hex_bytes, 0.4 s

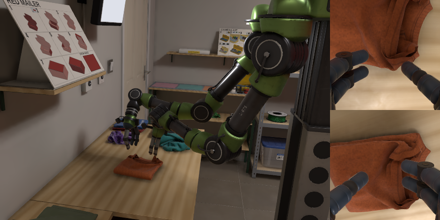R -144 571 1407, 5 100 -5, 37 3 93, 41, tips 0 -30 145, 12 28 146, -12 28 146. L -24 572 1358, -14 97 18, 20 -15 97, 41, tips 0 29 146, 12 -28 146, -12 -28 147. Base. Camera 678, 1 27 96, 100 -4 0

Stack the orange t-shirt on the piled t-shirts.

7CF62783C7287FF7D7AD08008008008008008008008008008596578047957C0824AD4800800800800800800800800800800800800
